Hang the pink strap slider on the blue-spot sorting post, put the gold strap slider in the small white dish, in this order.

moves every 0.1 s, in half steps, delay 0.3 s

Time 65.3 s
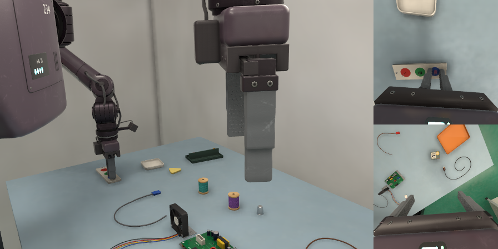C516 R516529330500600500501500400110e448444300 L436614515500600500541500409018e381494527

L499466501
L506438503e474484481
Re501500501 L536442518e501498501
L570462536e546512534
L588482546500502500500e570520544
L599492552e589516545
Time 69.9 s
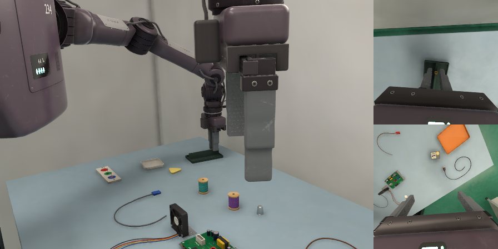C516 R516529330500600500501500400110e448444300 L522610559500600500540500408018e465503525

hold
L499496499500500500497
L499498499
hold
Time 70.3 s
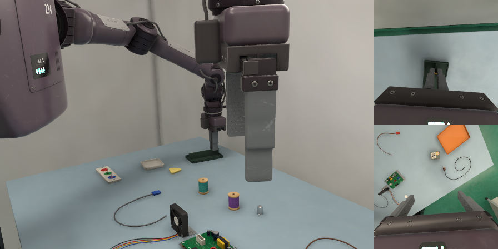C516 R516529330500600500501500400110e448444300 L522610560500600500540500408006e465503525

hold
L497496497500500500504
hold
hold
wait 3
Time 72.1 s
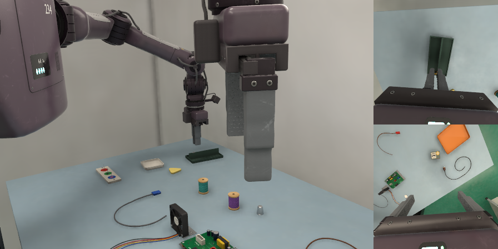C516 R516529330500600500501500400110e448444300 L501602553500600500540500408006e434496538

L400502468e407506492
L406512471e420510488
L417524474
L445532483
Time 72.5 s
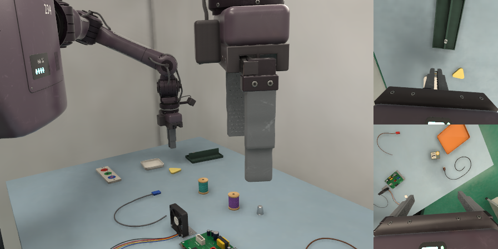C516 R516529330500600500501500400110e448444300 L478602547500600500540500408006e411496538

L475532491
L493520496
hold
hold
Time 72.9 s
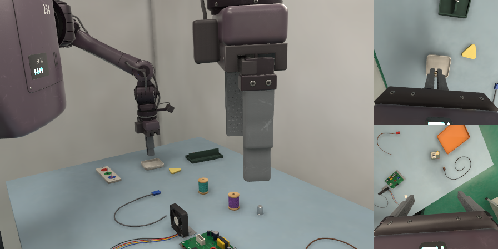C516 R516529330500600500501500400110e448444300 L464608542500600500540500409006e403496537

hold
L500508497
L506518494
L510520493
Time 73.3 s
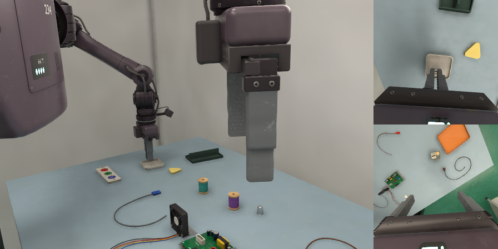C516 R516529330500600500501500400110e448444300 L464610542500600500540500408006e403496537

L509518495e530492508
hold
L497500497
hold
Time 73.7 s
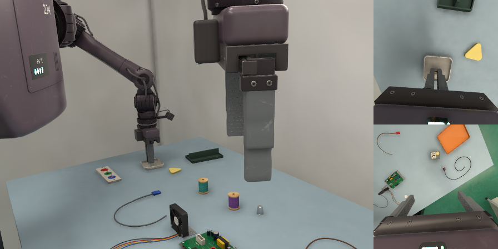C516 R516529330500600500501500400110e448444300 L465614541500600500540500408006e409495538

L499498499
L499498499500500500512
hold
hold
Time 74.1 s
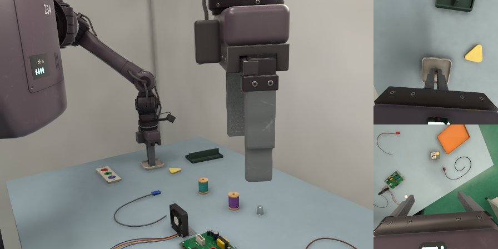C516 R516529330500600500501500400110e448444300 L465615541500600500540500408006e409495538

L499498499
L499496499
L499482499
L497466497500500500527
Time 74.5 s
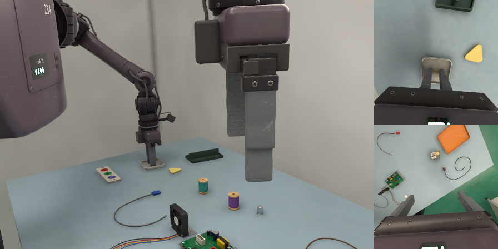C516 R516529330500600500501500400110e448444300 L465615541500600500540500408018e409495538

L495446491
L492432488
L488430481
L486436477e464502488
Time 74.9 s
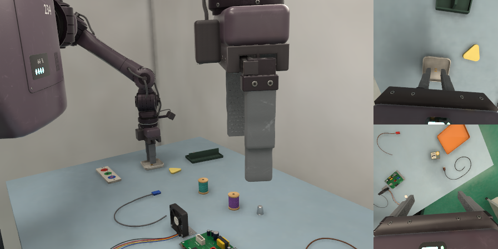C516 R516529330500600500501500400110e448444300 L465609541500600500540500409039e404494537

L488450478e472504491
L490466484e486502494
L495484491
hold
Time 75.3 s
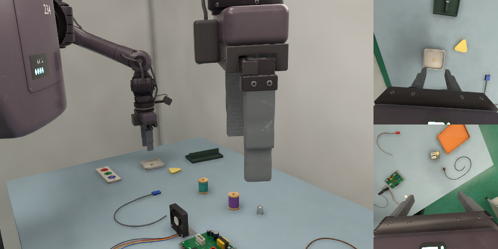C516 R516529330500600500501500400110e448444300 L463595537501600500540500409045e395494534

hold
hold
hold
L499500499
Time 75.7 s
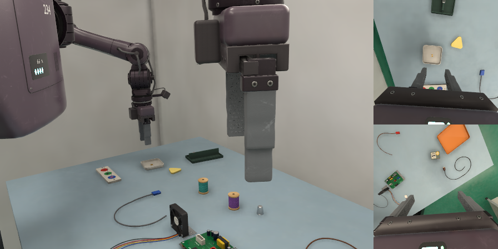C516 R516529330500600500501500400110e448444300 L462592536500600500540500408045e394494534

hold
hold
hold
hold
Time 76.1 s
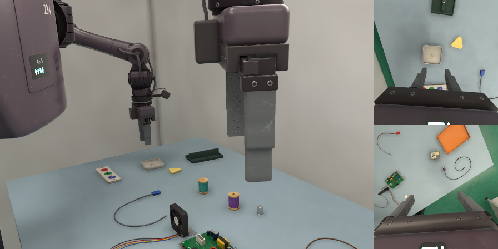C516 R516529330500600500501500400110e448444300 L462592536500600500540500408045e395494534

hold
hold
hold
hold
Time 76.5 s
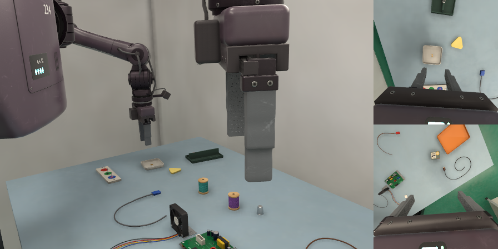C516 R516529330500600500501500400110e448444300 L462592536500600500540500408045e395494534

done
